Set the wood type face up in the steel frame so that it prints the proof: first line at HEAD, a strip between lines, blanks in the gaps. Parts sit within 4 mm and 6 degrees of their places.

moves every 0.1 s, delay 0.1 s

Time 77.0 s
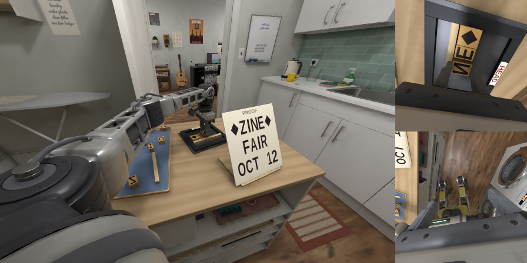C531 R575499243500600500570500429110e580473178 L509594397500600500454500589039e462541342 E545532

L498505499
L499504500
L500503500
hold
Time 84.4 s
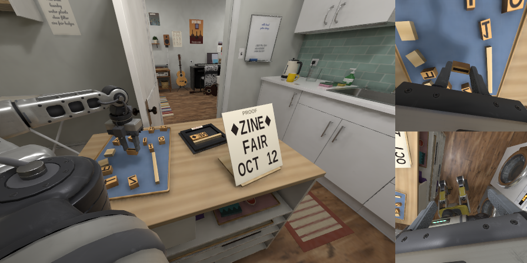C531 R575499243500600500570500429110e580473178 L437586356500600500599500488039e394530298 E545532

L562500535500522500500
L561501535501522500500
L561500536501521499500
L561500536501522499500
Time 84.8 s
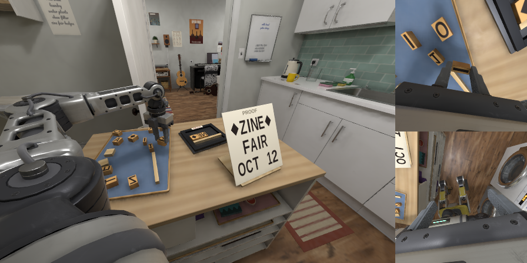C531 R575499243500600500570500429110e580473178 L464586371500600499590500456039e411535322 E545532

L561500536501522500500
L561501535501522500500e564502530
L559502535501521500500e568499523
L554502532501519500500
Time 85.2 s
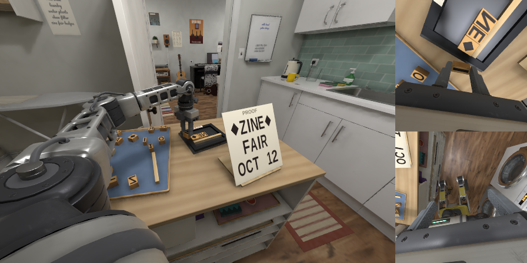C531 R575499243500600500570500429110e580473178 L491587386500600499571499429039e438538338 E545532

L547504528501517500500
L535505522501513499500
L523505516501509499500
L512504510501505500500
